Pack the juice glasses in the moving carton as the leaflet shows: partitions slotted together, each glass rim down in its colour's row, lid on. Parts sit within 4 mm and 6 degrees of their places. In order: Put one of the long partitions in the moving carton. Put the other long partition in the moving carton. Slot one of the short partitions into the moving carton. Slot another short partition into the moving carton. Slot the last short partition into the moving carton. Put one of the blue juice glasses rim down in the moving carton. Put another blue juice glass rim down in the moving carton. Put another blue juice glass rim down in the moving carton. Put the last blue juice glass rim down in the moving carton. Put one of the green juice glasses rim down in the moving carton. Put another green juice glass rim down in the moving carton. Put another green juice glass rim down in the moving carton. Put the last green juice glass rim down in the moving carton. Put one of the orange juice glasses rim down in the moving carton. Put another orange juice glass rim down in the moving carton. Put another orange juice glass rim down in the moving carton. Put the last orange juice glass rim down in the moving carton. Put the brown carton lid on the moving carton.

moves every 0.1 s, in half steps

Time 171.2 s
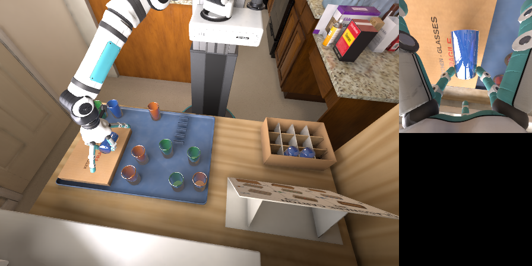C556 R402667348495600500553503415158t500382627i611464629m519525653r431595629l470491653e462553416

R502466540499500487500
R504470544
R506476548498500499500
R505482549
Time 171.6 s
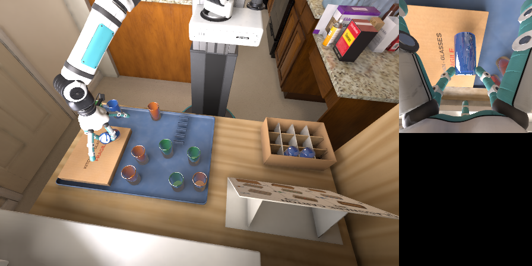C556 R402661355500600499553499415158t500382627i611464629m518525653r431595629l470491653e461544421

R504490551498500499500
R504498551497500501500
R505502547
R506506538
